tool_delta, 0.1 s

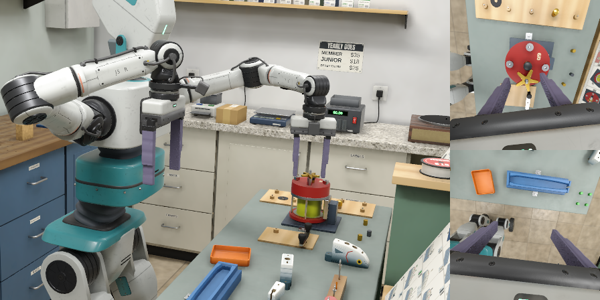R -119 383 1358, 0 100 0, -33 0 -94, 128. L 276 490 1810, 0 100 0, 100 0 -6, 71. Base. Camera 654, 1 23 97, 100 -5 0

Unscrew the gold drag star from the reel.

L501500501500500555500 B500500500
